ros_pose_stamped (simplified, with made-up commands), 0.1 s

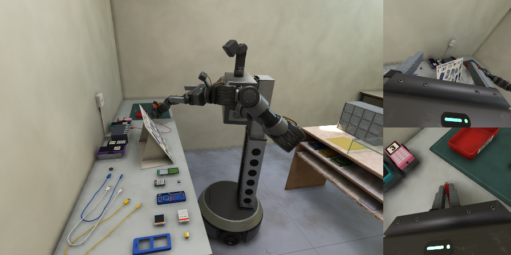R 755 -245 43, 73 -25 -63, -33 -95 -1, 11. L 350 519 482, 91 -41 -11, -38 -90 20, 110. Base. Camera 212 1333 696, 10 -91 -41, -99 -11 2
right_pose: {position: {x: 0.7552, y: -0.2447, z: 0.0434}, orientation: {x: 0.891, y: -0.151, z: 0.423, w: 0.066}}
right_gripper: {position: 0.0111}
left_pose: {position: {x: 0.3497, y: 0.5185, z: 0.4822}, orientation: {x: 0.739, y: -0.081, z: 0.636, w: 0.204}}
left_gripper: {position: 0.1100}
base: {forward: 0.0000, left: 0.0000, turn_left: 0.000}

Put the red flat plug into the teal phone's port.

right_pose: {position: {x: 0.7730, y: -0.2108, z: 0.0592}, orientation: {x: 0.897, y: -0.089, z: 0.432, w: 0.025}}
right_gripper: {position: 0.0000}
left_pose: {position: {x: 0.3497, y: 0.5190, z: 0.4820}, orientation: {x: 0.739, y: -0.081, z: 0.636, w: 0.205}}
base: {forward: -0.0001, left: 0.0000, turn_left: 0.000}
